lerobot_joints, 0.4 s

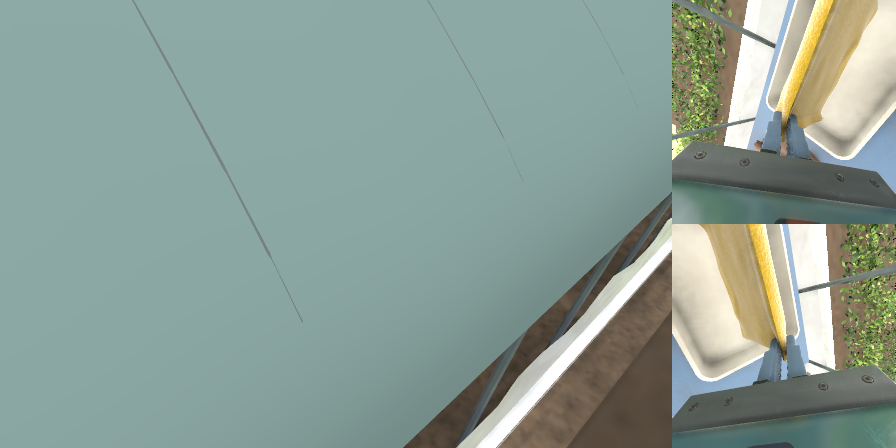R joints 109 16 -106 67 83 -58 -38, 686 -64 234, 63 12 -77, 77 3 64, 9. L joints 102 23 -92 74 68 -71 -28, 675 118 236, 64 1 -77, -76 -13 -64, 9. Torso joints 329. Base. Camera 1342 -172 1065, -58 48 -66, 62 78 2
{"right_j1.pos": 108.7, "right_j2.pos": 16.2, "right_j3.pos": -105.6, "right_j4.pos": 66.7, "right_j5.pos": 83.0, "right_j6.pos": -57.6, "right_j7.pos": -38.2, "right_grip.pos": 8, "left_j1.pos": 102.0, "left_j2.pos": 23.3, "left_j3.pos": -92.4, "left_j4.pos": 73.6, "left_j5.pos": 67.8, "left_j6.pos": -70.9, "left_j7.pos": -28.0, "left_grip.pos": 8, "t1.pos": 328.5, "forward.pos": 0.0, "left.pos": 0.0, "turn_left.pos": 0.0}

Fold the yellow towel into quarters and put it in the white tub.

{"right_j1.pos": 105.9, "right_j2.pos": 12.8, "right_j3.pos": -107.0, "right_j4.pos": 60.7, "right_j5.pos": 76.7, "right_j6.pos": -53.0, "right_j7.pos": -33.5, "right_grip.pos": 5, "left_j1.pos": 99.0, "left_j2.pos": 20.8, "left_j3.pos": -92.6, "left_j4.pos": 65.7, "left_j5.pos": 63.7, "left_j6.pos": -63.0, "left_j7.pos": -33.3, "left_grip.pos": 4, "t1.pos": 328.6, "forward.pos": -0.1, "left.pos": 0.0, "turn_left.pos": 0.0}
